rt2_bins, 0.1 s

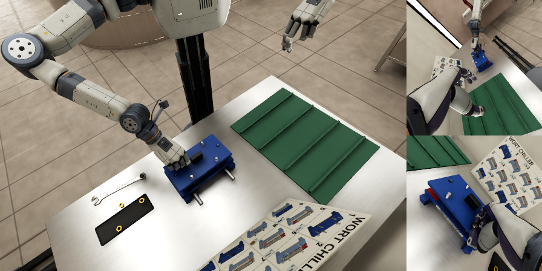R 509 -215 82, 0 0 -100, 79 62 0, 6, tips 17 31 107, 18 61 108, 7 44 74, -10 40 66, -21 39 59. L 388 243 347, 0 0 -100, -37 93 0, 70, tips 15 -5 125, 24 -89 125, 6 -89 125, -10 -40 66, -22 -40 59. Base. Camera 898 -171 745, -57 9 -82, 29 95 -10

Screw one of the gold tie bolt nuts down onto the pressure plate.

0 128 128 129 128 129 100 255 129 133 125 129 123 126 128 128 127 128 127 127 128 128 128 128 128 128 128 128 128 68 128 128 128 128 128 128 128 128 128 128 128 128 128 128 128 128 128 128
